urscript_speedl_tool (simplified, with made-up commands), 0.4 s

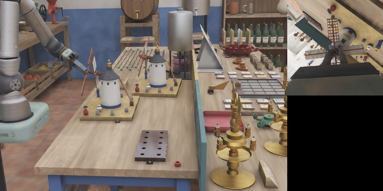R -301 447 1814, 77 53 -36, -10 66 75, 23. Base. Camera 647, -1 31 95, 100 3 0

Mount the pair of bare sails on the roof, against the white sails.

speedl(in_tool([-0.011, -0.002, 0.018, 0.00, 0.00, 0.00]), a=5)
rq_move(255)
set_base([0.000, 0.000, 0.000])
